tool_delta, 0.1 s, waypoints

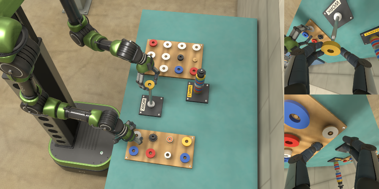R -118 1549 638, 31 88 36, -58 -13 81, 56, tips 0 -37 145, 12 36 146, -12 36 146. L -42 1384 818, 17 89 -41, 80 12 58, 37, tips 0 27 144, 12 -28 146, -12 -26 146. Base. Camera 1604, -5 87 48, 100 6 0

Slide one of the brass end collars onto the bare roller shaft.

R500501499499500500501t500500500i500501500m500501500 L525507551498493502486t500481494i500519494m500515495 B500500500
